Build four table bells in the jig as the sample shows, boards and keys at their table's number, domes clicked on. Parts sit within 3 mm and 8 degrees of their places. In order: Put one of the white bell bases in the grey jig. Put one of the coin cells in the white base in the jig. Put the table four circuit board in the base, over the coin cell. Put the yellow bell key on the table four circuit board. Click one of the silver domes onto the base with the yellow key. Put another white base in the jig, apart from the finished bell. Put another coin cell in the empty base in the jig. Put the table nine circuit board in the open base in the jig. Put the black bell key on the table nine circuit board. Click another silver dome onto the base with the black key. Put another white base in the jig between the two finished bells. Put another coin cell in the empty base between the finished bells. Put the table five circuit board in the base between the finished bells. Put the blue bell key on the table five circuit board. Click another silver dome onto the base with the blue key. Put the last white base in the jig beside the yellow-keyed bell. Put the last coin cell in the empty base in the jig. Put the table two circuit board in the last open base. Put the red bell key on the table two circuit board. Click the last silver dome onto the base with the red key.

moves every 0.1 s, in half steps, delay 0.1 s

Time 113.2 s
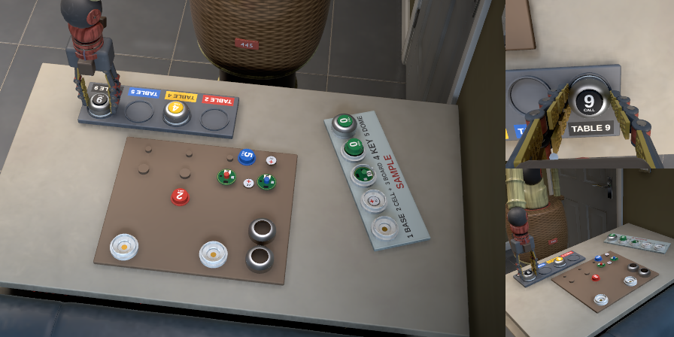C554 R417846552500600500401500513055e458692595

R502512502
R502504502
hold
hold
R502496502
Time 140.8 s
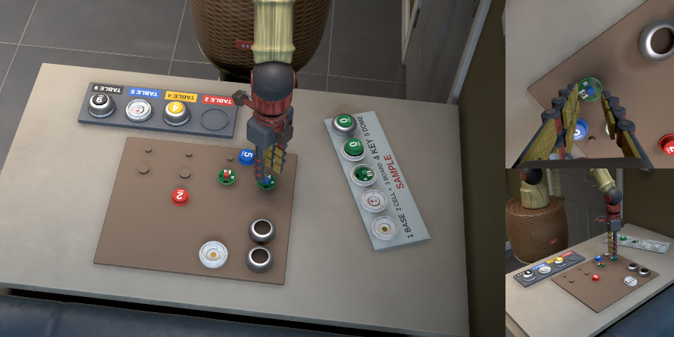C554 R512840500500600500437500423031e511694571

hold
R498502502
R498508500
R498514500
R500516500
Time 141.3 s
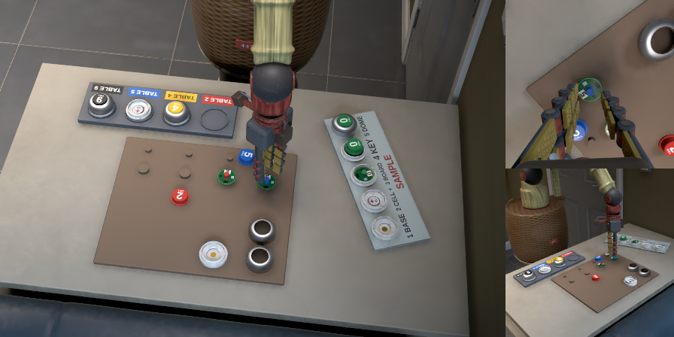C554 R511842499500600500437500423031e510695570

R500516502
R498512502
R498508504
R498504504
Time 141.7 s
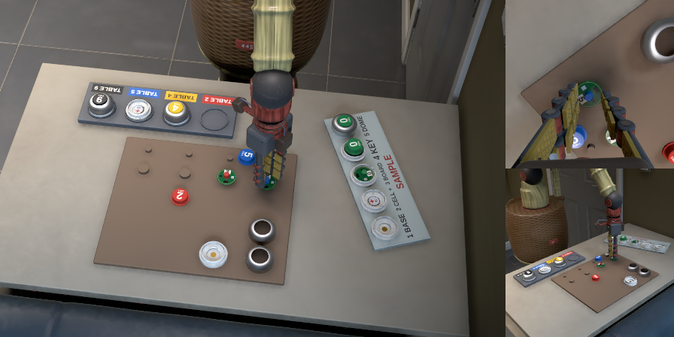C554 R512845499500600500437500423031e510697568

hold
R498500502
hold
hold
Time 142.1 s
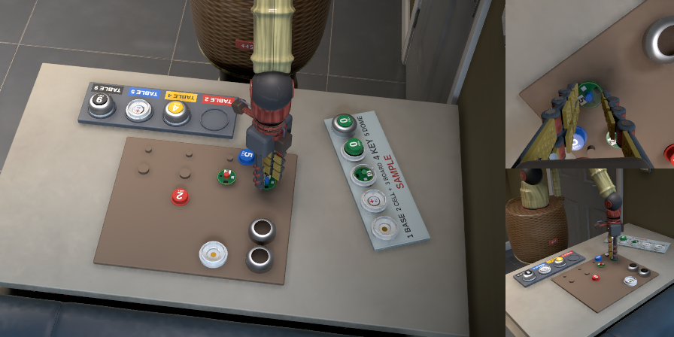C554 R511846499500600500437500423031e510698568

hold
R500496502498500500469
hold
hold
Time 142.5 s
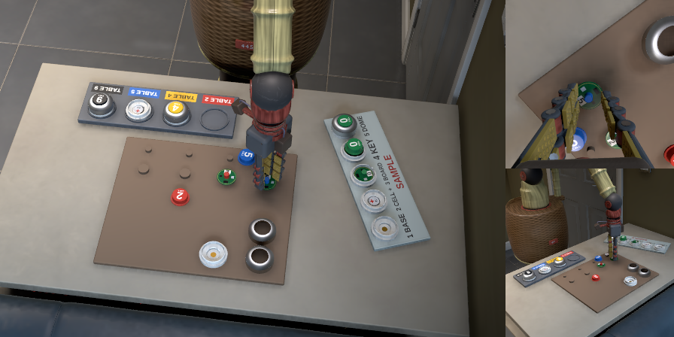C554 R512847499500600500437500423031e510698568

hold
hold
R498496502
hold
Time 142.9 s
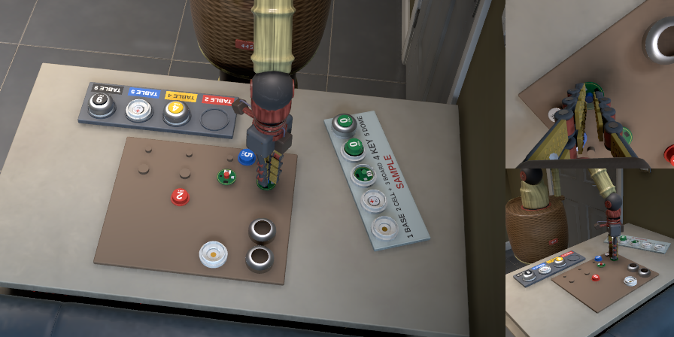C554 R512847499500600500437500423010e511698568

hold
hold
hold
R498494502
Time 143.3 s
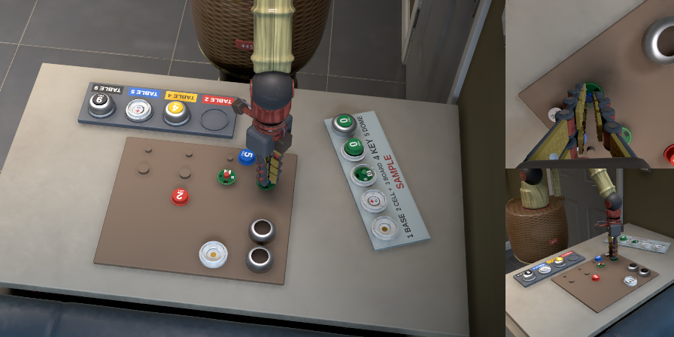C554 R512847499500600500437500423009e511698568

R498484504
R496468504
R488446510
R474432518
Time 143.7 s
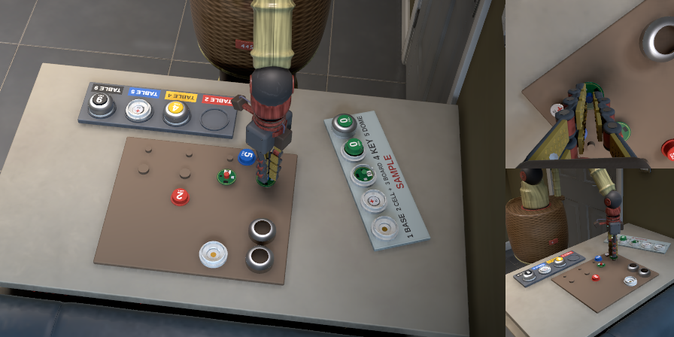C554 R511843499500600499437499423008e510696569

R444440539
R415458559
R399478571
R395490571502500500500
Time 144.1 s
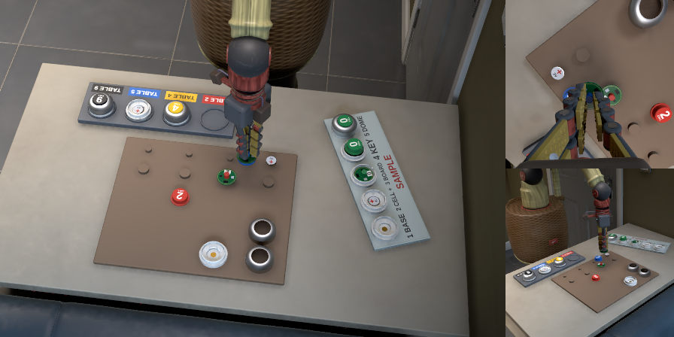C554 R498832508500600499436499423008e505686578

R397498573
R397500571
R397498573
R395498573
